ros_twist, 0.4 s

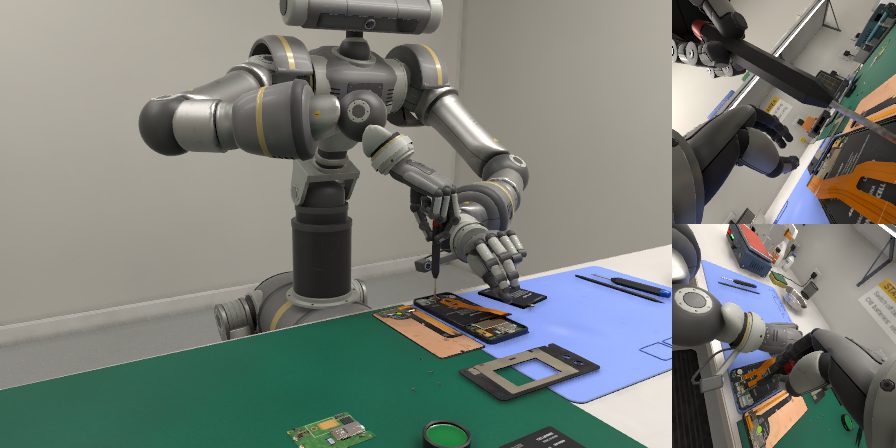R 670 -140 111, 6 6 -100, 79 61 8, 1, tips 12 32 104, 21 44 105, 4 46 105, -9 36 47, -18 35 43. L 780 -106 56, 82 -10 -57, -48 43 -76, 19, tips 13 -24 104, 20 -55 105, 6 -55 105, -8 -34 56, -18 -32 50. Camera 1250 -619 298, -86 46 -23, 48 88 0

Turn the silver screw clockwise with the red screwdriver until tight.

right_twist: {linear: {x: -0.001, y: 0.003, z: 0.000}, angular: {x: 0.01, y: -0.01, z: -0.69}}
right_gripper: {position: 0.000}
right_thumb: {thumb_x: 0.000, thumb_y: 0.000, thumb_z: 0.000}
right_index: {index_x: 0.000, index_y: 0.000, index_z: 0.000}
right_middle: {middle_x: 0.000, middle_y: 0.000, middle_z: 0.000}
right_ring: {ring_x: 0.000, ring_y: 0.000, ring_z: 0.000}
right_little: {little_x: 0.000, little_y: 0.000, little_z: 0.000}
left_twist: {linear: {x: 0.000, y: 0.000, z: 0.000}, angular: {x: 0.00, y: 0.00, z: 0.00}}
left_gripper: {position: 0.019}
left_thumb: {thumb_x: 0.000, thumb_y: 0.000, thumb_z: 0.000}
left_index: {index_x: 0.000, index_y: 0.000, index_z: 0.000}
left_middle: {middle_x: 0.000, middle_y: 0.000, middle_z: 0.000}
left_ring: {ring_x: 0.000, ring_y: 0.000, ring_z: 0.000}
left_little: {little_x: 0.000, little_y: 0.000, little_z: 0.000}
